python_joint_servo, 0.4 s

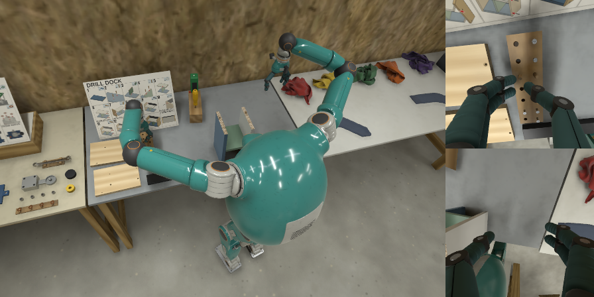R joints 80 82 -43 114 -73 108 -35, 378 -296 314, 0 0 -100, 0 -100 0, 84, tips 0 -51 146, 12 49 147, -12 50 147. L joints 76 59 -73 67 -90 79 -92, 555 348 67, -1 0 -100, -43 -90 1, 12, tips 0 15 146, 12 -14 147, -12 -14 147. Torso joints 485. Base. Camera -362 525 1235, 47 -35 -81, -52 -85 7
right.servo_j([1.390, 1.427, -0.751, 1.986, -1.268, 1.878, -0.616])
right.gripper.move(0.084)
right.move_thumb(0.000, -0.051, 0.146)
right.move_index(0.012, 0.049, 0.147)
right.move_middle(-0.012, 0.050, 0.147)
left.servo_j([1.322, 1.021, -1.282, 1.165, -1.563, 1.375, -1.602])
left.gripper.move(0.012)
left.move_thumb(0.000, 0.015, 0.146)
left.move_index(0.012, -0.014, 0.147)
left.move_middle(-0.012, -0.014, 0.147)
torso.move(0.485)
base.move(0.000, 0.000, 0.000)

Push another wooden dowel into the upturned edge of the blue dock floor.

right.move_index(0.012, 0.050, 0.147)
left.servo_j([1.300, 1.000, -1.288, 1.145, -1.573, 1.348, -1.606])
